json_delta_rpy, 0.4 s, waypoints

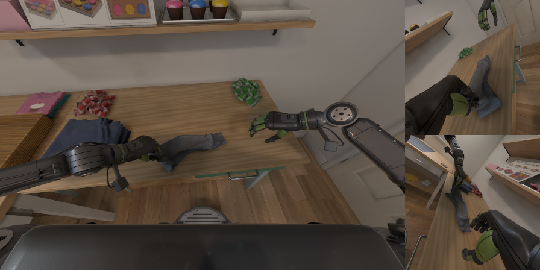R 389 -222 994, 9 29 -95, 27 91 31, 52, tips 15 13 124, 21 80 125, 4 81 126, -12 81 122, -28 82 109. L 331 175 945, 16 -14 -98, -71 68 -21, 0, tips 15 -42 125, 22 -53 126, 2 -49 127, -13 -47 122, -27 -49 109. Base. Head 0 54. Camera 94 0 1420, 58 0 -81, 0 -100 0

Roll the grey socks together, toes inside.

{"right": {"position": {"x": -0.1, "y": -0.1, "z": 0.0}, "thumb": {"thumb_x": 0.8, "thumb_y": 0.1, "thumb_z": 0.4}, "index": {"index_x": 0.4, "index_y": -0.4, "index_z": 0.5}, "middle": {"middle_x": 0.0, "middle_y": 0.2, "middle_z": 0.0}, "ring": {"ring_x": 0.4, "ring_y": 0.2, "ring_z": -0.1}, "little": {"little_x": -0.2, "little_y": -0.6, "little_z": 0.6}}, "left": {"position": {"x": -6.9, "y": 2.1, "z": -18.5}, "rotation": {"roll": 1.9, "pitch": 2.2, "yaw": 1.7}, "thumb": {"thumb_x": 4.5, "thumb_y": -34.9, "thumb_z": -18.6}, "index": {"index_x": -3.7, "index_y": 21.3, "index_z": -10.4}, "middle": {"middle_x": 3.9, "middle_y": 12.7, "middle_z": -7.2}, "ring": {"ring_x": 0.0, "ring_y": 0.1, "ring_z": 0.0}, "little": {"little_x": 0.0, "little_y": 0.1, "little_z": 0.0}}, "head": {"pan": 0.1, "tilt": 0.0}}
